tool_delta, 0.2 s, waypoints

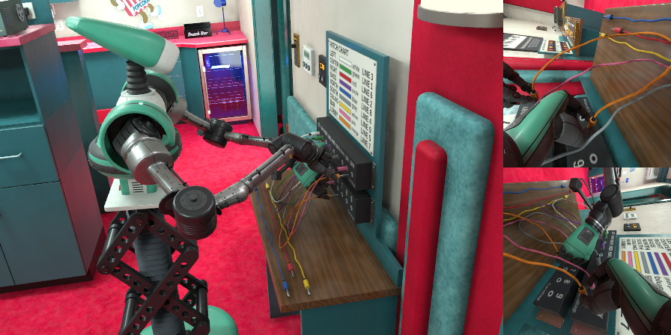R 194 589 1199, 69 72 8, -12 0 99, 2, tips 13 35 125, 16 58 126, 7 45 65, -10 42 58, -22 41 53. L 186 703 1289, 69 72 8, -12 0 99, 2, tips 15 -34 125, 16 -58 126, 7 -45 64, -10 -42 58, -22 -41 52. Base. Camera 1638, -3 41 91, 100 8 0

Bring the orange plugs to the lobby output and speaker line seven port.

R497500503500501499498t502510497i501491497m500500499r500500499l500500500 L497500502498501498498t501491497i501509497m500500499r500499499l500500499 B500500500
